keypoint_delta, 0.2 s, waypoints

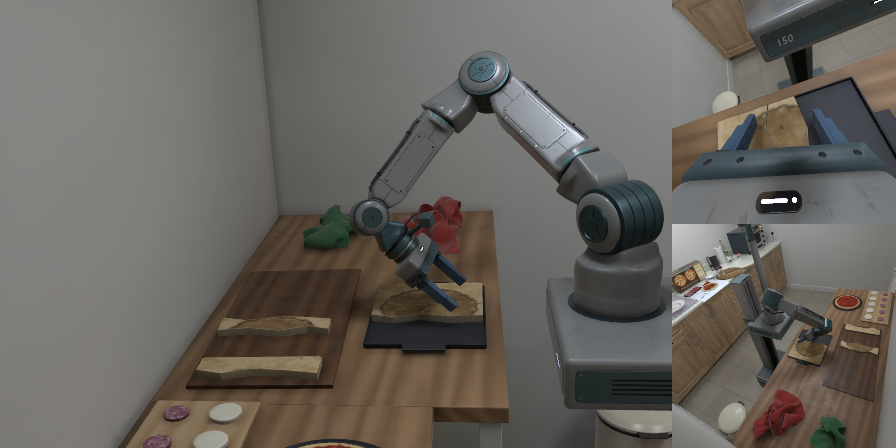R 186 648 1519, 71 70 -11, -32 18 -93, 81. Base. Camera 707, -2 31 95, 100 7 0

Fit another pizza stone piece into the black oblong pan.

R488493510506501466478499478 B500500500
